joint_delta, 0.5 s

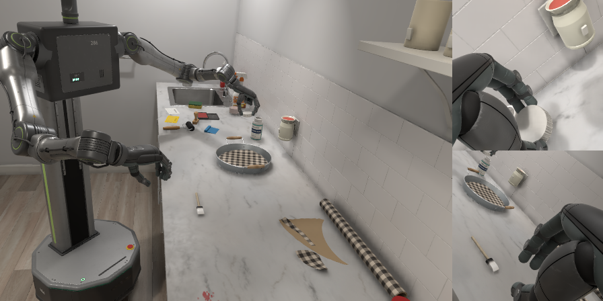R joints 50 28 59 83 -90 -67, 771 -239 1130, 8 37 -93, 19 91 37, 28, tips 18 33 148, 25 78 149, 5 79 149, -15 79 145, -33 82 130. L joints 9 63 104 32 -78 53, 594 660 1093, 9 6 -99, -78 -61 -11, 46, tips 18 -22 148, 29 -84 149, 7 -86 149, -12 -51 67, -26 -50 60. Torso joints 891. Camera 1440 -909 1667, -48 78 -42, 83 55 8

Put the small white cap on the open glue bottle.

R500500498500500499500t500500500i500500500m500499500r500501500l500500500 L531543301617587368485t501491499i499504499m500504499r500501500l500500500
